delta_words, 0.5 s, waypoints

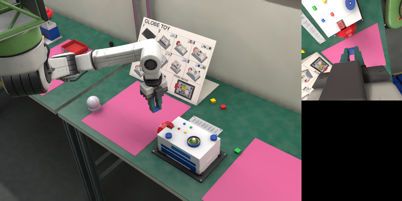R -57 914 1057, -1 100 0, -85 -1 -52, 19. Base. Camera 1068, -5 64 77, 100 8 0

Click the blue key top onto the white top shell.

R right 104 down 25 near 43 ccw 15 tipright 1 close 11 B500500500
